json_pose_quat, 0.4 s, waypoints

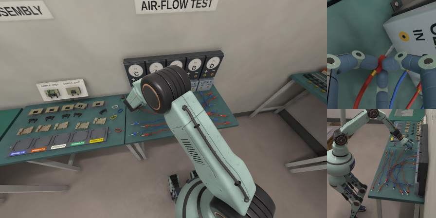R 608 298 49, 67 0 -74, 38 -86 34, 10, tips 0 -14 132, 9 4 132, -12 9 133. Base. Head -10 54. Camera 46 197 693, 58 -10 -81, -17 -98 0
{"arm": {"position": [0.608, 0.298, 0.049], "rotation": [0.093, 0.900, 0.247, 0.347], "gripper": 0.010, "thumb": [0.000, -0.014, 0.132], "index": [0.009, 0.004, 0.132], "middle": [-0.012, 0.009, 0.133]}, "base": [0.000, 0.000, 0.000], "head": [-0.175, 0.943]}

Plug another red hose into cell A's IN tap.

{"arm": {"position": [0.617, 0.298, 0.047], "rotation": [0.095, 0.899, 0.242, 0.353], "gripper": 0.000, "thumb": [0.000, -0.008, 0.129], "index": [0.008, 0.004, 0.132], "middle": [-0.004, 0.000, 0.125]}, "head": [-0.177, 0.940]}
